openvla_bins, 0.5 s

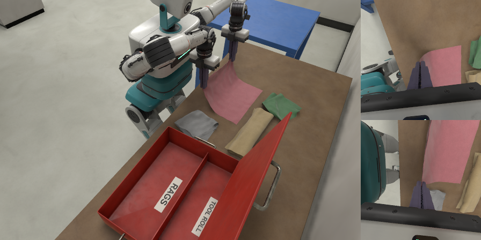R 111 -166 1166, 5 68 73, 78 43 -45, 2. L 274 -326 1299, 6 69 72, 78 42 -46, 3. Base. Camera 904, 1 -65 -76

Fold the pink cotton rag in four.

132 132 126 130 126 128 11 132 131 127 130 126 128 11 128 128 128
